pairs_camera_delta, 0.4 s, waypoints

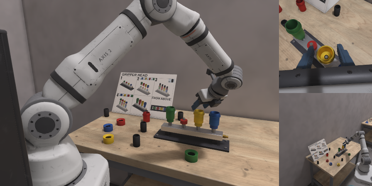R 273 60 845, -23 51 83, 94 -10 32, 51. Camera 432, -2 -97 -23

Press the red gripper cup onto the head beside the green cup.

position x=-41 y=-38 z=+32 rotation rx=+0.1 ry=-0.2 rz=+0.1 grip=+3
